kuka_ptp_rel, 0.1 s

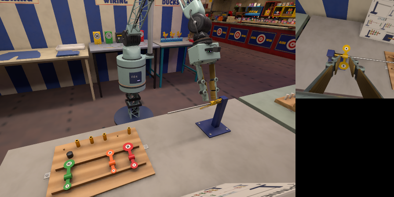R joints -9 38 99 -19 15 26, 972 125 188, 49 0 -87, -1 -100 0, 38. Torso joints 143. Camera 1449 -385 547, -80 31 -52, 36 93 1

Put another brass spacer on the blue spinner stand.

; hold
